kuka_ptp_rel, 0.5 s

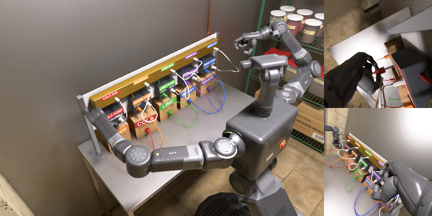R joints 95 86 -42 110 123 -75 8, 343 -310 456, 21 42 -88, 79 47 41, 18, tips 17 24 106, 17 70 107, 7 43 74, -10 40 66, -21 39 59. L joints 101 61 -93 64 111 -87 107, 546 404 208, 24 -81 -54, 8 -53 84, 4, tips 17 -33 107, 19 -59 109, 7 -45 63, -10 -43 56, -22 -41 51. Torso joints 310. Base. Camera -329 769 1103, 61 -47 -64, -65 -76 -6

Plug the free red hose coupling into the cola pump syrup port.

R: GRIP(18.1)
L: PTP_REL {A1 -0.32, A2 -1.96, A3 0.26, A4 -3.17, A5 0.03, A6 -0.38, A7 -1.14}
L: GRIP(0.0)
